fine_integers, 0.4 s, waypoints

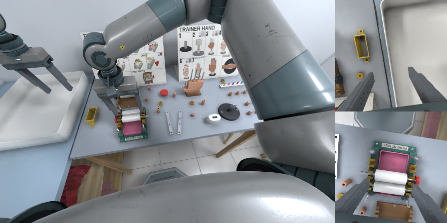R 441 104 95, 0 0 -100, 2 100 0, 99. L 582 399 148, 1 0 -100, 2 100 0, 80. Camera 126 -11 500, 56 -11 -82, -19 -98 0
44113,10407,9506,259,31406,63,9852,58226,39896,14762,332,31355,-54,7979

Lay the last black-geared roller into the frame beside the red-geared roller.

55966,12246,8966,249,31420,103,9852,58267,39903,14726,334,31356,-52,7979
